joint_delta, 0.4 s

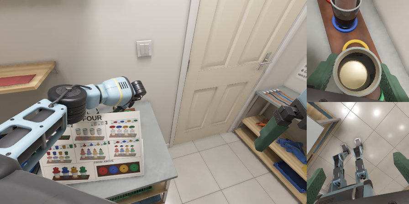R joints 129 50 -78 128 -58 104 -88, 300 -198 414, 0 0 -100, -14 -99 0, 110. L joints 96 21 -107 50 -119 93 126, 609 370 115, -1 67 -74, 100 2 0, 66. Torso joints 489. Base. Head 15 40. Camera 133 22 622, 74 20 -64, 26 -97 0

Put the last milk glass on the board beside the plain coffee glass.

R500501500500500500500500 L496543496492490464465490 B500500500 E499500
